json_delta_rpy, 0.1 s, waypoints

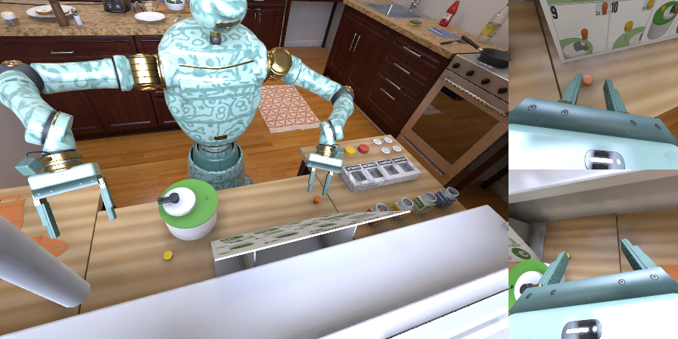R 605 -393 988, 71 9 -70, 12 -99 0, 97. L 578 245 850, 62 -36 -70, -51 -86 0, 40. Camera 934 -152 1459, -61 26 -75, 31 95 8

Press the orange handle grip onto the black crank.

{"right": {"position": {"x": 0.2, "y": -0.3, "z": -0.1}, "rotation": {"roll": -0.3, "pitch": 0.1, "yaw": -0.5}}, "left": {"position": {"x": 6.5, "y": 1.8, "z": -1.5}}}
